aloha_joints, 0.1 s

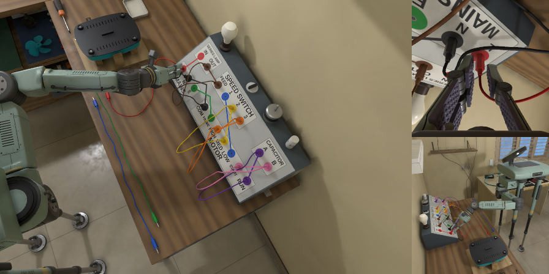R joints -88 103 87 111 -52 -50 90, 817 308 104, 81 30 -51, -52 77 -37, 18. Torso joints 555. Base. Camera 531 -303 1008, 26 31 -91, 88 -46 10
[-1.530, 1.802, 1.526, 1.943, -0.916, -0.875, 1.574, 0.15, 0.555, 0.000, 0.000, 0.000]

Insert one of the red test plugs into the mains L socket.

[-1.603, 1.843, 1.464, 2.022, -0.977, -0.900, 1.577, 0.15, 0.556, 0.000, 0.000, 0.000]
